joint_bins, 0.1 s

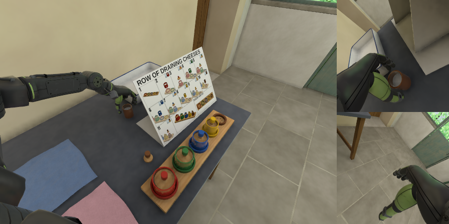R joints -44 40 92 114 87 -99 -26, 156 -568 191, 0 0 -100, 100 0 0, 96, tips 15 -12 123, 21 106 124, 4 106 125, -13 107 122, -28 104 102. L joints 94 63 -116 79 106 -32 -15, 561 388 61, 0 0 -100, -92 39 0, 70, tips 15 -4 125, 24 -89 126, 7 -89 125, -10 -40 66, -22 -39 59. Torso joints 403. Base. Head 18 45. Camera 98 25 575, 67 22 -71, 31 -95 0

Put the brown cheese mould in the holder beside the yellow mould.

128 128 128 128 128 128 128 255 128 128 128 128 128 128 128 128 128 128 128 128 128 128 128 126 127 128 127 128 130 127 184 128 128 128 128 128 128 128 128 128 128 128 128 128 128 128 128 128 128 128 128 128
